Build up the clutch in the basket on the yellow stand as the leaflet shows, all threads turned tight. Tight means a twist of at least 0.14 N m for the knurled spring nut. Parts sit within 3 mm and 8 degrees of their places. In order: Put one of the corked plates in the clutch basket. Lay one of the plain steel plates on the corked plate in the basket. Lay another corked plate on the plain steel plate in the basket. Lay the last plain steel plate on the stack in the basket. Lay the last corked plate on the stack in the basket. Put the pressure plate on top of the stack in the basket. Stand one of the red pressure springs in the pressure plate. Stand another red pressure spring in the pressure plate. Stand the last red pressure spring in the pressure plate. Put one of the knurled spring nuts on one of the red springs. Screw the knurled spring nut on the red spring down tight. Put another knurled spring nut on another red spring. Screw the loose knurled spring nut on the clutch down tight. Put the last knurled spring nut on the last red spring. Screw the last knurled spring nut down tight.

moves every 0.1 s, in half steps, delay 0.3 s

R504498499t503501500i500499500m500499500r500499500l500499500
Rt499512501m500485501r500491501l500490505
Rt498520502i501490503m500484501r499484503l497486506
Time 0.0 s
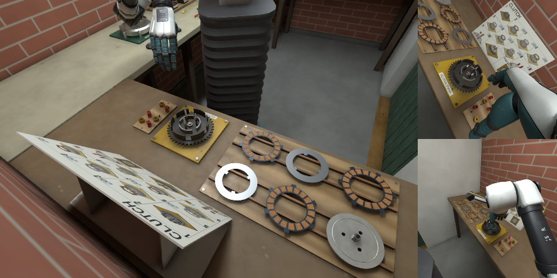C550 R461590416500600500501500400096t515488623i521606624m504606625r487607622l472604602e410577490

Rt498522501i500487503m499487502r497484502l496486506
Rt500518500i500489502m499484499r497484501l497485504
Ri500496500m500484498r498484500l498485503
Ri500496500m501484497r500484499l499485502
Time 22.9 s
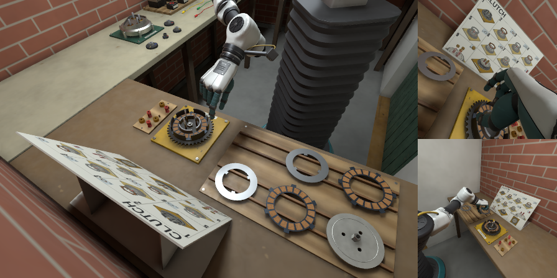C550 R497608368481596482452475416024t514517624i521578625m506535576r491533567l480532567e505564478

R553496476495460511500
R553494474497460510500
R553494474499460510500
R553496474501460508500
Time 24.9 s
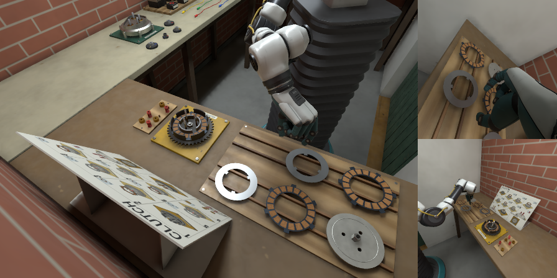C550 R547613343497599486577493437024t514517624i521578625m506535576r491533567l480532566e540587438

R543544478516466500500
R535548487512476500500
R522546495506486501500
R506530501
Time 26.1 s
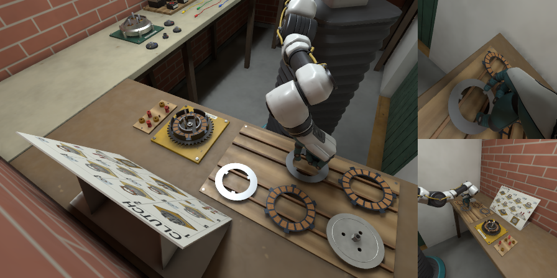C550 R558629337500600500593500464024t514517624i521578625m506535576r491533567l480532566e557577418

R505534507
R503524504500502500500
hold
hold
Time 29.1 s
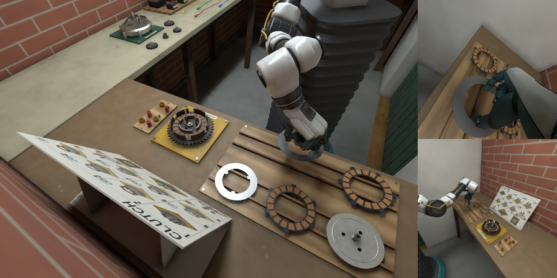C550 R548615343499600500577500436028t517513625i522577625m506535576r491533567l480532566e544584432

R451478527500540500500
R451482527500542500500
R451486527500542500500
R451490527500540500500
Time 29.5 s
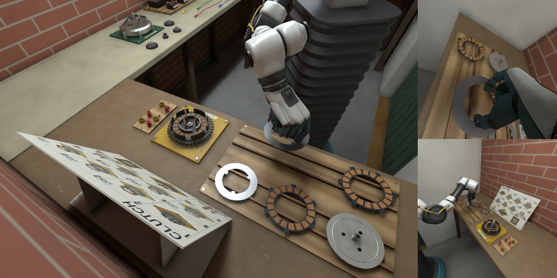C550 R538610348499600500557500418028t517513625i522577625m506535576r491533567l480532566e534585442

R451494527500540500500
R451496527500540500500
R451498527500540500500
R451498527500540500500
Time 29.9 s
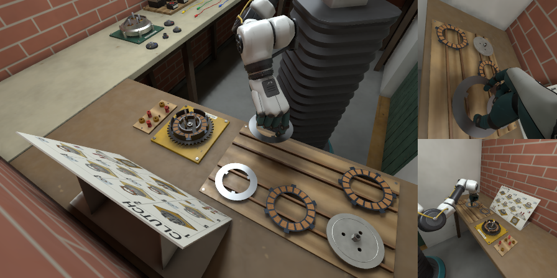C550 R528608353499600500531500405028t517513625i522577625m506535576r491533567l480532566e524582452

R451498527500542500500
R451496527500542500500
R451496527500540500500
R453496525500540500500
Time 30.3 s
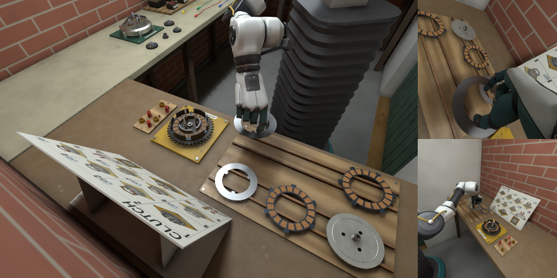C550 R517609358500600500503500400028t517513625i522577625m506535576r491533567l480532566e517578461

R453498525500540502500
R451498525500540502500
R449498527500542500500
R451496527500542500500
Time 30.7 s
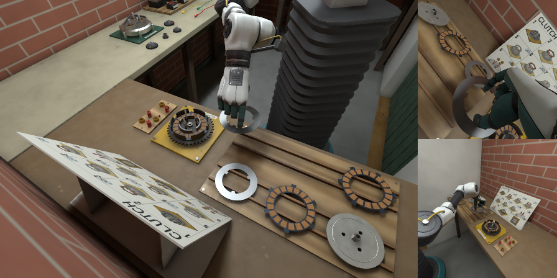C550 R507609363500600500476500403028t517513625i522577625m506535576r491533567l480532566e511572467

R453498527500540500500
R451498525500540500500
R451498525500540500500
R451496525500540502500
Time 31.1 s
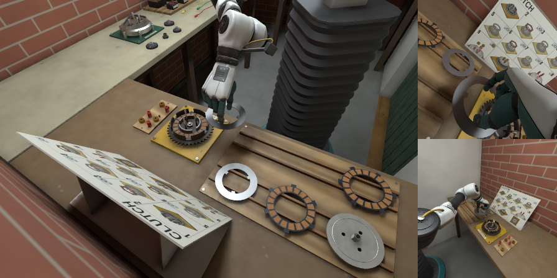C550 R497609368500600500449500414028t517513625i522577625m506535576r491533567l480532566e506565471

R453496527500540502500
R453496525500540500500
R451496527500542500500
R451496525500540500500
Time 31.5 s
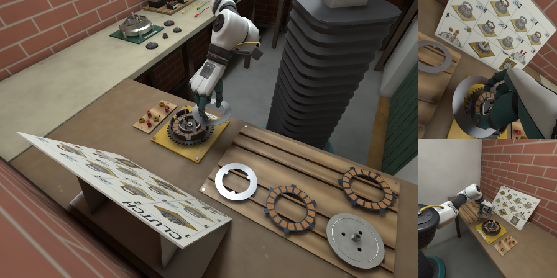C550 R487609373499600500428499431028t517513625i522577625m506535576r491533567l480532566e504560472

R453498525500540500500
R457500524500536500500
R468508519500528502500
R480516513500518502500
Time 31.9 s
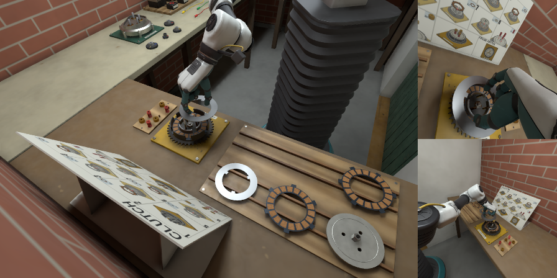C550 R476609378500600500411500454028t517513625i522577625m506535576r491533567l480532566e504560472

R493514507500510500500
hold
hold
hold
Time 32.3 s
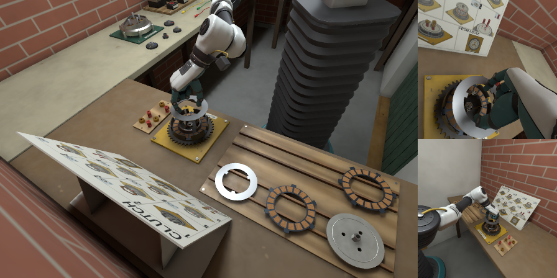C550 R471612380500600500405500468028t517513625i522577625m506535576r491533567l480532566e506564471

hold
hold
R502496500
hold
R502496500
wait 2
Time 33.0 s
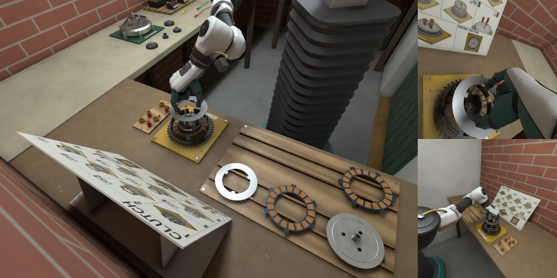C550 R471612380500600500405499468028t517513625i522577625m506535576r491533567l480532566e506565470

R500510500500498500500
R496524499498496500500
R498530498
R500528500
R502526502
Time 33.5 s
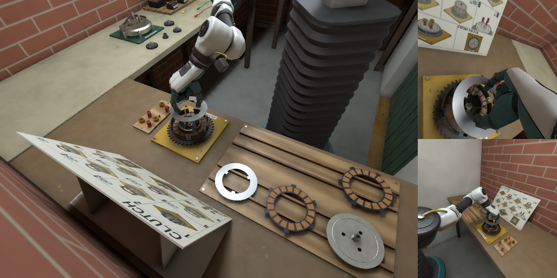C550 R471614380500600500406500467028t517513625i522577625m506535576r491533567l480532566e507567470

R502526502500500500500
R502524500
R504522499
R502512502
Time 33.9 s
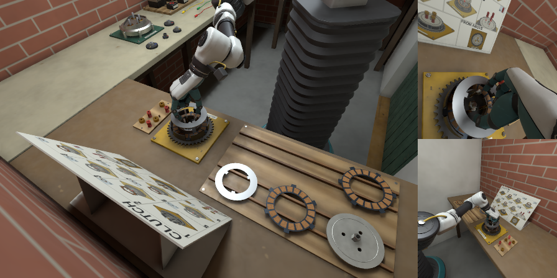C550 R470620380500600499406499466028t517513625i522577625m506535576r491533567l480532566e510572470

R502502502
hold
hold
hold
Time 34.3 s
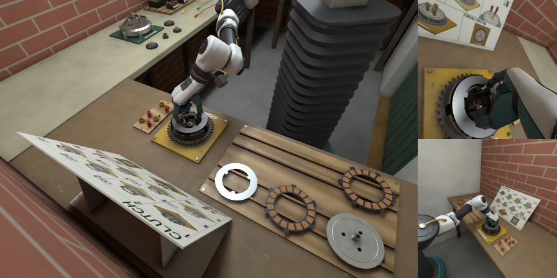C550 R470625380500600499406500466028t517513625i522577625m506535576r491533567l480532566e513575469

Rt498503499i500501500
Rt497505499i500501500
Rt496505499i500499500
Rt498503499i500499500
Rt500501500
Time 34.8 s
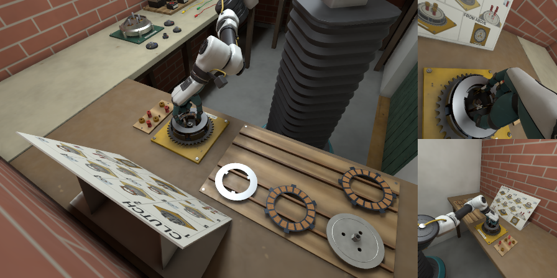C550 R470625380500600499406499466027t515515625i522578625m506535576r491533567l480532566e513575469

hold
Rt501499500
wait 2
R502476502
R504452499500498500500
R511426494498492502500
R523418489497484505500
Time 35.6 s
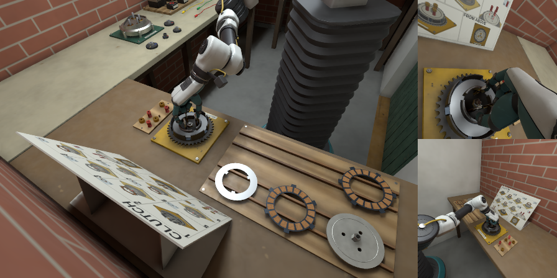C550 R470624380500600499406499466024t514517624i522577625m506535576r491533567l480532566e512574469

R538438483495474509500
R549466477495466511500
R555488474494462513500
R555490472492460513500
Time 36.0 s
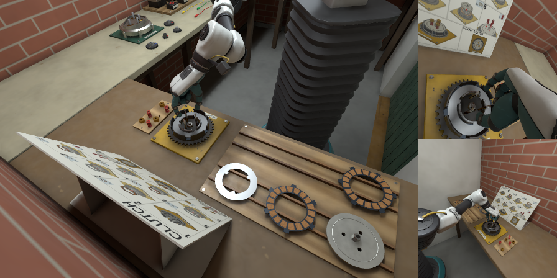C550 R473611378497600497409496459024t514517624i522577625m506535576r491533567l480532566e504560472

R553492472492460513500
R553494472494460513500
R553494472494460513500
R553494472492460513500
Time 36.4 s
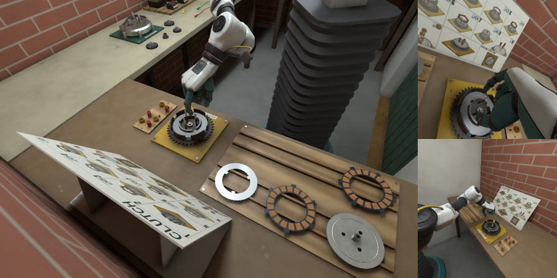C550 R483608373490599491423486438024t514517624i522577625m506535576r491533567l480532566e503559475

R553494472492460513500
R553494472493462511500
R553494472493462511500
R552494470495460511500
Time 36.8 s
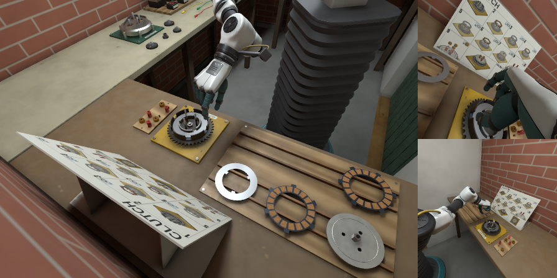C550 R493607367484597483445477420024t514517624i522577625m506535576r491533567l480532566e505564477

R552496470497458508500
R552496470501458506500
R552498470503458506500
R554498468505458505500
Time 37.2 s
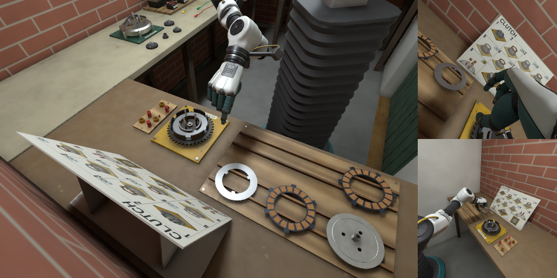C550 R503607361483595475470471409024t514517624i522577625m506535576r491533567l480532566e509571476

R552498468507460503500
R550500469508460503500
R550500469512460500500
R548500471514460500500
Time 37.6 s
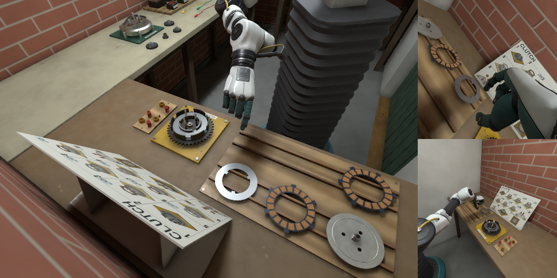C550 R513607355487595473498472404024t514517624i522577625m506535576r491533567l480532566e514578470

R550500471514460500500
R550500471514460502500
R550500469514460502500
R550500469514460500500
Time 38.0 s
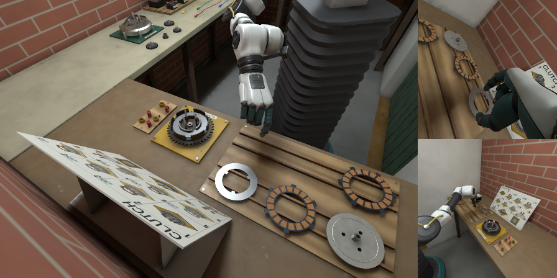C550 R523608349493597478525480405024t514517624i522577625m506535576r491533567l480532566e521583459

R550500469516460500500
R550500471516460500500
R550500471514460500500
R549500473514462500500
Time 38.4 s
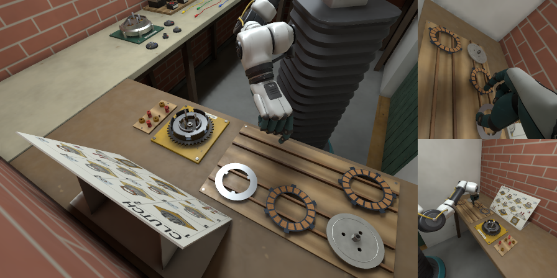C550 R533609343498599487550490414024t514517624i522577625m506535576r491533567l480532566e532584443

R541498476512470500500
R530498484508478501500
R517498494504488501500
hold
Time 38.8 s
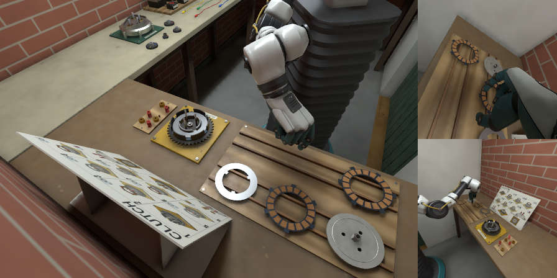C550 R543610338500600497571498430024t514517624i522577625m506535576r491533567l480532566e544580427

hold
R501496504500500500500
hold
R502496502 B501502505
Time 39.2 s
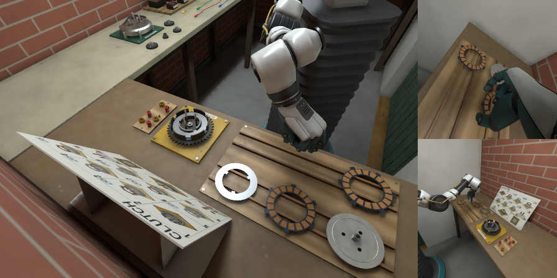C550 R546610336500600500576500436024t514517624i522577625m506535576r491533567l480532566e546578424

B505507519
B510513537
B514519551
B515521557
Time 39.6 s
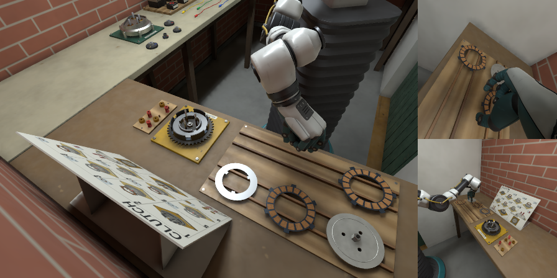C550 R547610335500600500577500436024t514517624i522577625m506535576r491533567l480532566e549578421

B514520554
B511515541
B506508521
hold
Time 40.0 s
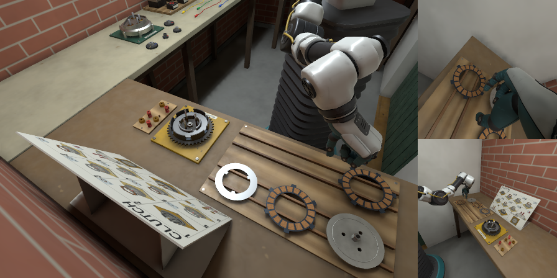C550 R580610320500600500586500448024t514517624i522577625m506535576r491533567l480532566e569578406

hold
hold
hold
hold
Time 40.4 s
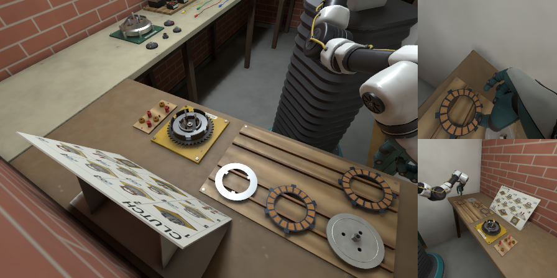C550 R592610316500600500588500453024t514517624i522577625m506535576r491533567l480532566e573578403

hold
hold
hold
R499514504
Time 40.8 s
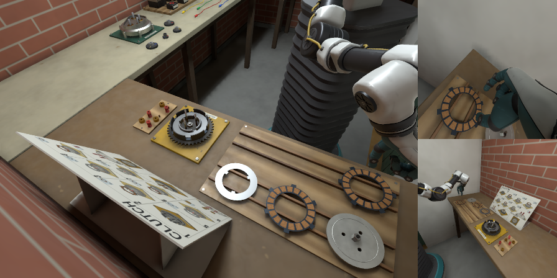C550 R591610316500600500588500453024t514517624i522577625m506535576r491533567l480532566e574578402

R501534506500498500500
R505564507
R503578508498498500500
R503586508498498500500
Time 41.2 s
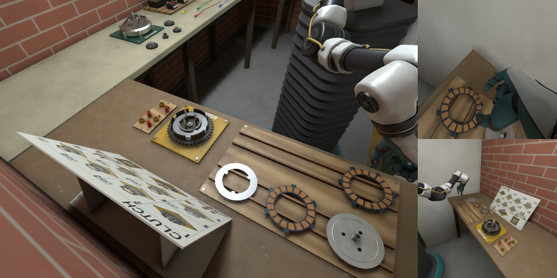C550 R591612316500600500588500453024t514517624i522577625m506535576r491533567l480532566e574579403

R501580508
R501560506500498500500
R501540504
R500516502
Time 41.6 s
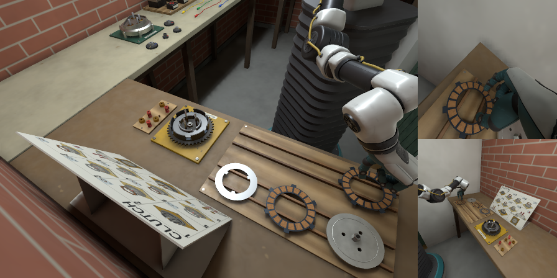C550 R592628317500600500589500455024t514517624i522577625m506535576r491533567l480532566e576582405

hold
Rt501501500
hold
hold
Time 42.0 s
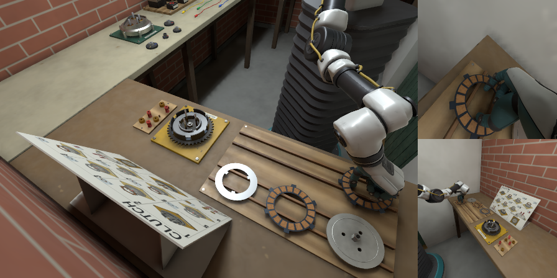C550 R591636318500600500590500455024t514517624i522577625m506535576r491533567l480532566e577582404

R502496502
Rt500494500i499508500
Ri499512500
Ri500512500
Rt500490500i500516499
Rt499484501i500516499
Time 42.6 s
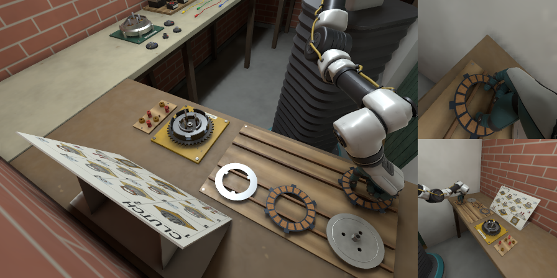C550 R591636317500600500589500455025t515517624i521580625m506535576r491533567l480532566e577582404

Rt499478500i501516499
Rt499476500
Rt498474499
Ri502516499
hold
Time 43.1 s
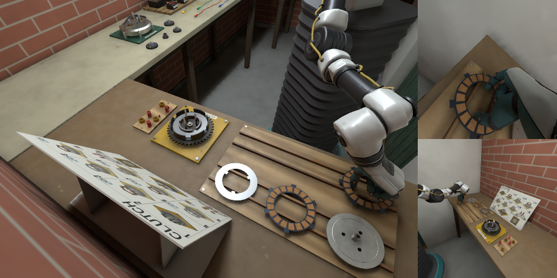C550 R592635317500600500590500455026t516517625i520581626m506535576r491533567l480532566e577582404

hold
hold
R501486504
R501470504
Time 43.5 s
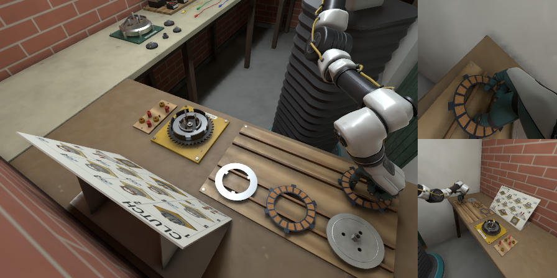C550 R592635317500600500589500455028t515514626i521578626m506535576r491533567l480532566e577581404

R501448504
R497432505500504500500
R479426511500516500500
R460430518500530500500
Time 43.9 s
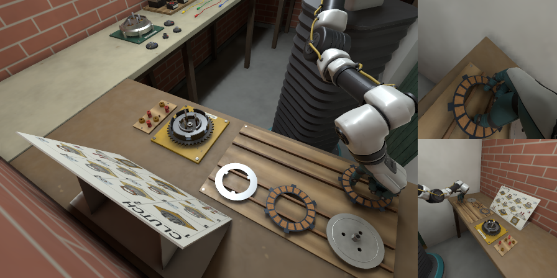C550 R591631318500600500590500455028t516513626i521578626m506535576r491533567l480532566e576582405

R449442523500538500500
R447450524500540500500
R449460523500540500500
R449464523500542500500
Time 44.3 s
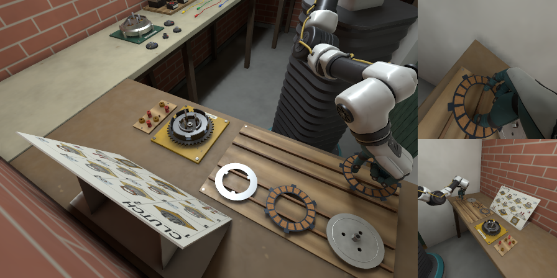C550 R585618320500600500580500441028t516513626i521578626m506535576r491533567l480532566e566584411

R451470523500542500500
R449474523500540500500
R449480523500540500500
R447484524500542500500
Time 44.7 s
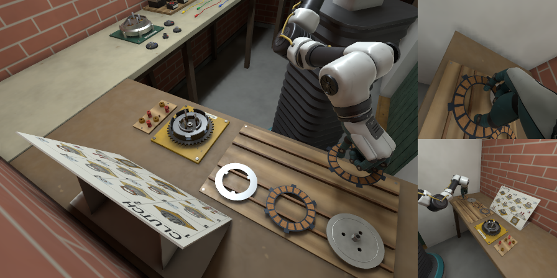C550 R574611324500600500560500420028t516513626i521578626m506535576r491533567l480532566e554584419

R447490524500542500500
R449492523500542500500
R448496521500540500500
R448498521500540500500
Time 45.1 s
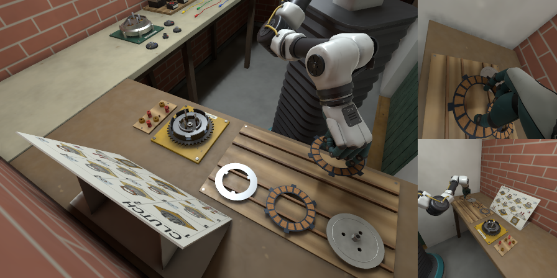C550 R563609328500600500536500407028t516513626i521578626m506535576r491533567l480532566e542580427

R448498521500540500500
R449496523500542500500
R447498524500542500500
R448498521500542500500
